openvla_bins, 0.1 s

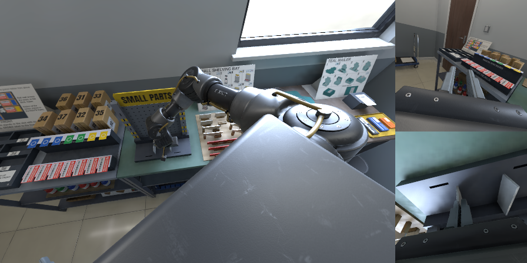R -166 83 829, -5 24 97, -99 12 -8, 3. L -502 430 434, -84 -44 30, 54 -70 47, 26. Base. Head -41 56. Camera 795, 0 -56 -83

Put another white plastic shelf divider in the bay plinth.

128 128 128 128 128 128 0 128 128 128 128 128 128 59 128 128 128 128 128
